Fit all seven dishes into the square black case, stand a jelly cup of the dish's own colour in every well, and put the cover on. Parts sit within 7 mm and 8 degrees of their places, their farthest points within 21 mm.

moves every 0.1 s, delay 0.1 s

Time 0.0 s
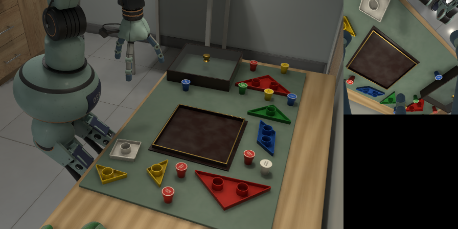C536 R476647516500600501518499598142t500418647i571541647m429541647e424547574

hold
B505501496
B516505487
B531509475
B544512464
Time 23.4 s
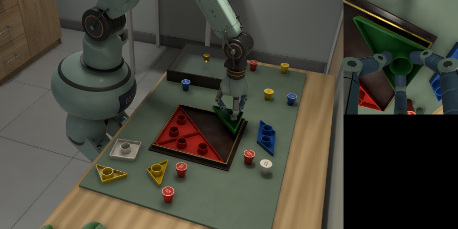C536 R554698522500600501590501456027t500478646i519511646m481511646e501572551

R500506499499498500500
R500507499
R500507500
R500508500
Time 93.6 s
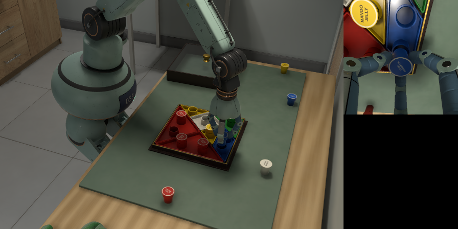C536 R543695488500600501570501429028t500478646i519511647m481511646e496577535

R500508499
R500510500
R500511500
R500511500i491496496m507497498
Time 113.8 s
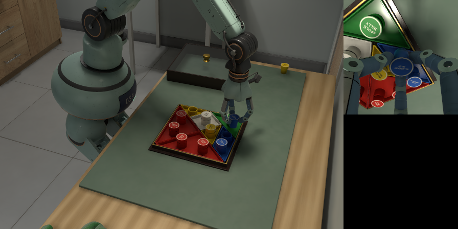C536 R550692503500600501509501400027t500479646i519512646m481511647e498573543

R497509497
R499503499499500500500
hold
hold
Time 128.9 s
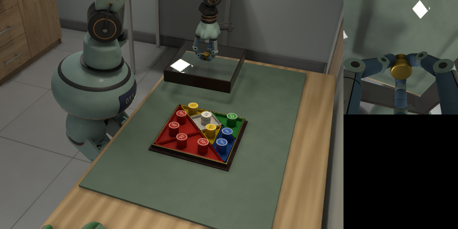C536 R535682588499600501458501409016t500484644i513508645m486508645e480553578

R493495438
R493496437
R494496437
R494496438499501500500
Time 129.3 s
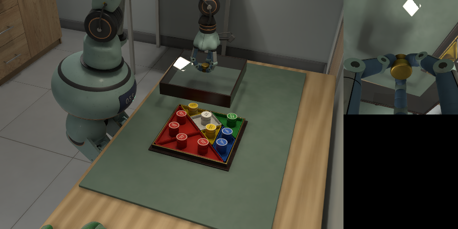C536 R533681562500600501458501409016t500484644i513508645m486508645e477552571

R494496438
R493497438
R493498437
R494502438
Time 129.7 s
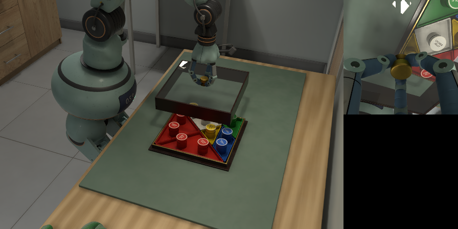C536 R530680535500600502457501410016t500484644i513508645m486508645e478554563

R494506440499501500500
R495514446
R496520456
R498521474
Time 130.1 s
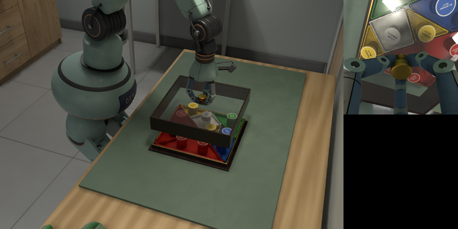C536 R528685512500600502456502410016t500484644i513508645m486508645e483560552

R500517490
R500509498
R500502500
hold
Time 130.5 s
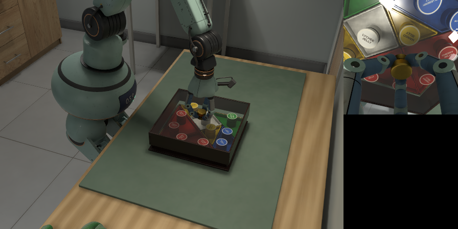C536 R528690510500600501456501410016t500484644i513508645m486508645e486562549

hold
R500499501499500501500
R500499501497499502500
R500500501
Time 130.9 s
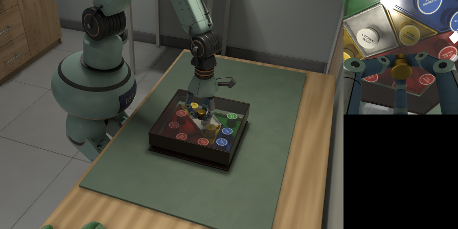C536 R528690510499600499457498410016t500484644i513508645m486508645e486562550

R500501500
R500502500
R500502500
R500503500
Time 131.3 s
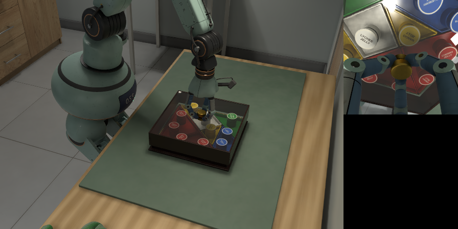C536 R528691510498600498457498410016t500484644i513508645m486508645e487562549

R500503500
R500504500
R499505500
R499505500
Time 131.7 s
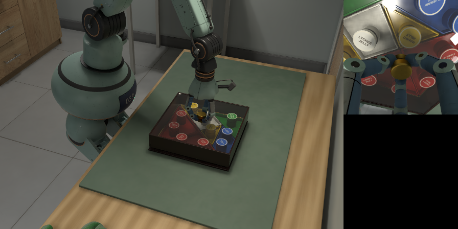C536 R528694510498600498457498410016t500484644i513508645m486508645e488564548

R500504500
R500504500
R500503500
hold
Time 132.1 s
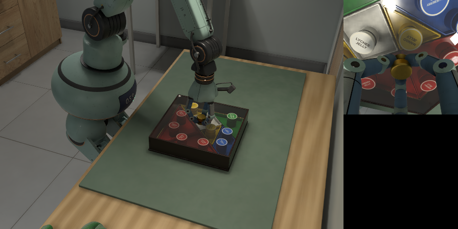C536 R528695510498600498457498410016t500484644i513508645m486508645e489564548

hold
Rt500511495i484492491m516491491
Rt500499500i499500500m501500500
R500499501t500498500i502501500m498501500
R500498500t500496500i504502500m496502500
R500494500t500489500i511506500m489506500
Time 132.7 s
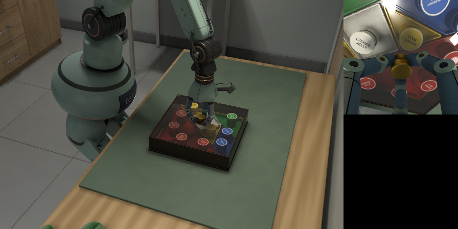C536 R528695510498600498457498410021t500481645i516509646m484509646e489564548

R500487500t500486501i513507500m488507500
R498476502t500487501i512507500m488507500
R495467504t500495502i505503501m495503501
R487461511t500500501m499500501
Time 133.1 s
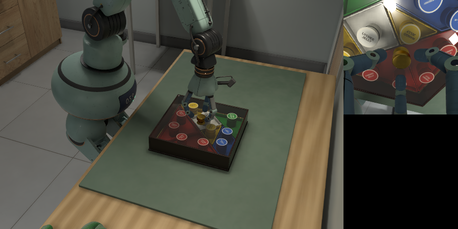C536 R527686511499600498457498410050t500467646i528516646m471517646e483560552

R479458518i499499501m502499501
R476458520m502499500
R477460519i499499500
R483471515
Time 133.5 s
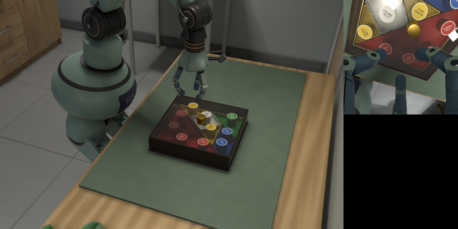C536 R517668519499600498457498410047t500469647i527516647m473516647e468550565

R489483509
R495493504
R499498501
hold
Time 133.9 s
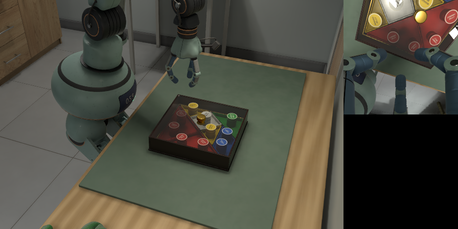C536 R514663521499600498457498410046t500469647i527515647m473515647e464548569

hold
hold
hold
hold
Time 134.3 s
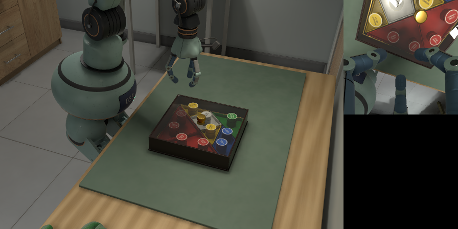C536 R515663521498600498457498410046t500469647i527515647m473515647e464548569

hold
hold
hold
hold
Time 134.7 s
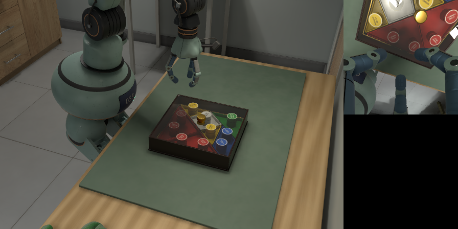C536 R515663521498600498457498410046t500469647i527515647m473515647e464548569

done
